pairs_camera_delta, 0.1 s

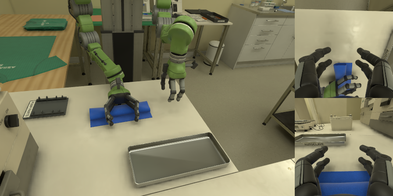R -89 76 652, 26 75 -61, -96 12 -26, 80, tips 18 -48 146, 18 48 146, -18 48 147, -18 -48 147. L 97 -23 720, -7 78 63, 25 62 -74, 65, tips 18 41 147, 18 -41 147, -18 -40 146, -18 41 146. Base. Camera 516, 7 -78 -63

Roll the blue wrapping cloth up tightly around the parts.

R: position x=-2 y=-22 z=-9 rotation rx=-0.5 ry=+0.2 rz=-0.3 thumb thumb_x=+0 thumb_y=+0 thumb_z=+0 index index_x=+0 index_y=+0 index_z=+0 middle middle_x=+0 middle_y=+0 middle_z=+0 | L: position x=+0 y=+0 z=+0 grip=+1 thumb thumb_x=+0 thumb_y=+0 thumb_z=+0 index index_x=+0 index_y=+0 index_z=+0 middle middle_x=+0 middle_y=-1 middle_z=+0 ring ring_x=+0 ring_y=+0 ring_z=+0 | base forward=+0 left=+0 turn_left=+0.0
